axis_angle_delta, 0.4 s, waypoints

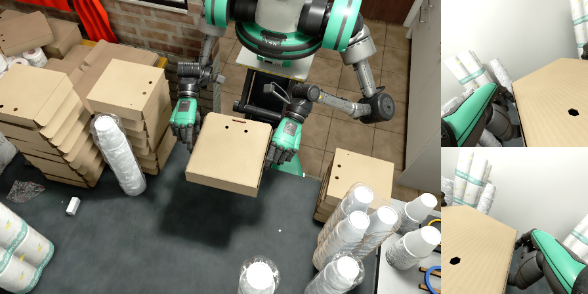R 534 -112 327, 36 27 -89, 92 8 39, 33, tips 15 13 124, 16 79 125, 6 43 74, -10 40 66, -21 38 59. L 513 115 325, 39 -21 -89, -92 -8 -39, 33, tips 15 -14 125, 15 -80 125, 6 -43 74, -10 -40 66, -21 -39 60. Base. Camera 1053 185 1192, -51 -21 -83, -35 94 -2

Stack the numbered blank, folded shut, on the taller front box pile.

right position: 0.1 0.0 0.8; rotation: 0.65 -0.35 0.67 0.5; gripper: 3.2; thumb: 0.3 0.1 0.1; index: -0.1 0.0 0.0; middle: 0.0 0.0 -0.1; ring: 0.0 0.1 -0.1; little: 0.0 0.0 0.0
left position: 0.1 -0.2 0.9; rotation: -0.65 -0.26 0.71 0.2; gripper: 3.2; thumb: 0.3 -0.1 -0.1; index: 0.1 0.0 0.1; middle: -0.1 0.0 0.0; ring: 0.0 0.0 0.0; little: 0.0 0.0 0.0
base: 0.0 0.0 0.0
